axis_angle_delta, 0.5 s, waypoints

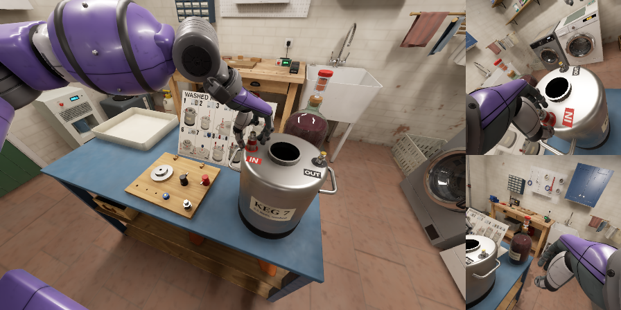R 435 -314 392, 17 32 -93, 97 10 21, 20, tips 15 29 125, 24 64 125, 6 64 125, -10 40 66. L 486 79 286, 0 0 -100, -68 74 0, 39, tips 16 -20 124, 24 -74 125, 6 -75 125, -10 -41 62. Base. Head 18 43. Camera 176 26 523, 70 23 -68, 32 -95 0

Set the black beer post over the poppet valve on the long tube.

right gripper: 2.0; thumb: 0.0 0.0 0.0; index: 0.0 0.0 0.0; middle: 0.0 0.0 0.0; ring: 0.0 0.0 0.0
left position: -0.7 1.9 5.8; rotation: 0.03 0.01 -1.00 0.5; gripper: 3.8; thumb: 0.0 -0.1 0.1; index: -0.1 0.0 0.0; middle: 0.0 0.1 0.1; ring: 0.0 0.1 0.4
base: 0.0 0.0 0.0
